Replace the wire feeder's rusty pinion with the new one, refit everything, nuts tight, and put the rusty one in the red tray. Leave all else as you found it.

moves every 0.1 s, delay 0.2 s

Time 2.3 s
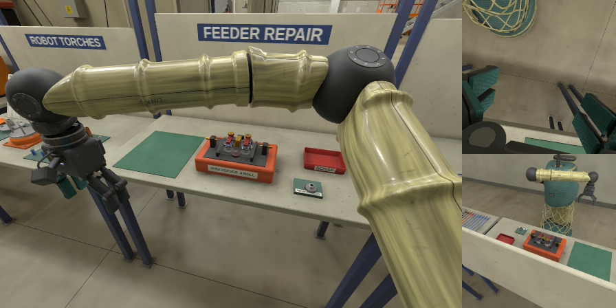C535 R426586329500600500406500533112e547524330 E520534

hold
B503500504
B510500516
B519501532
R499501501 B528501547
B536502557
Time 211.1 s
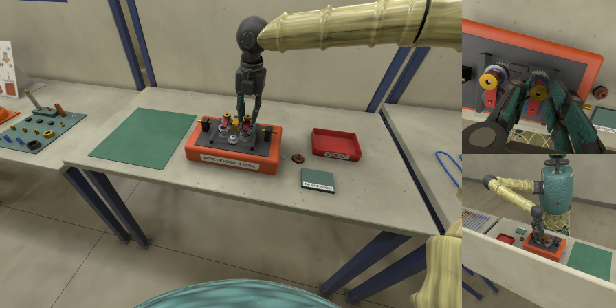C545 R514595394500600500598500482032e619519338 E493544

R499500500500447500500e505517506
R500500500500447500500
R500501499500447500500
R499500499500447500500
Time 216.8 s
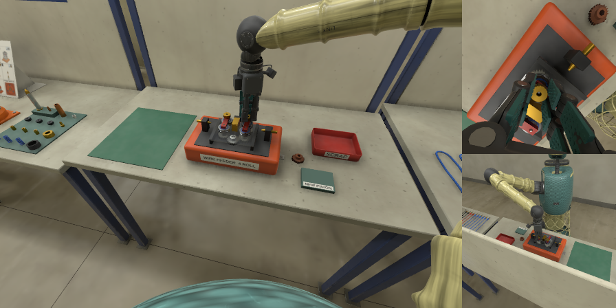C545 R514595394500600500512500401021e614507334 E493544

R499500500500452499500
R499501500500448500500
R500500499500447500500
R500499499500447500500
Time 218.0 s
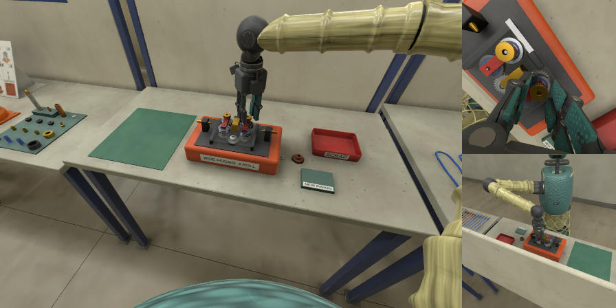C545 R514595394500600500588500548032e622525340 E493544

R499500499500447500500e503515505
R499500500500447500500
R500500500500447500500
R500500500500447499500
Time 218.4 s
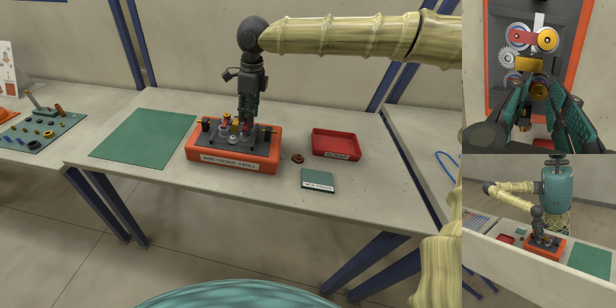C545 R514595394500600500527500596032e623531342 E493544

R499500500500447500500e501513504
R499500500500447500500
R500500500500447500500
R500499499500447500500
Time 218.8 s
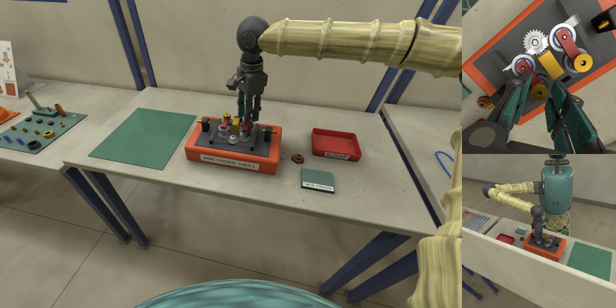C545 R514595394500600500450500587032e624536344 E493544

R499500499500447500500e501512504
R499500500500447499500
R500501500500447500500
R499500500500447500500e500511503
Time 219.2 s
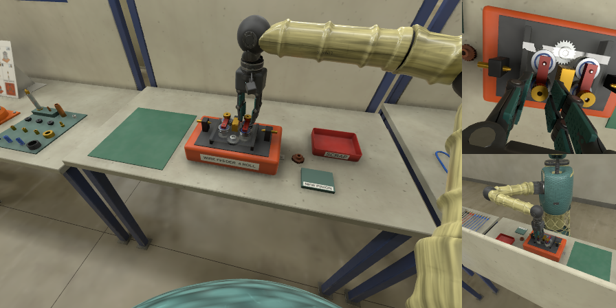C545 R514595394499600500403500525032e625541345 E493544

R500499499500448500500
R500500500500455500483
R499500500501472500500
R499500500500487500500
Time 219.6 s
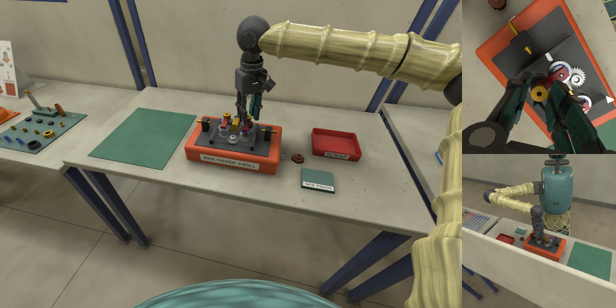C545 R514595394500600500414500449032e625545346 E493544

R500500500
R500500500500499499500
hold
R500500500500500500490
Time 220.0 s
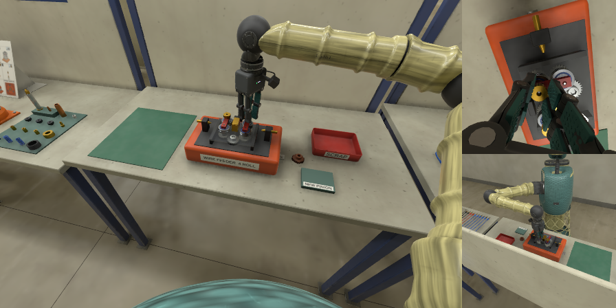C545 R514595394499600500431499427021e625546346 E493544

hold
hold
R500500500500522500500
R500500500500543500500e501495498
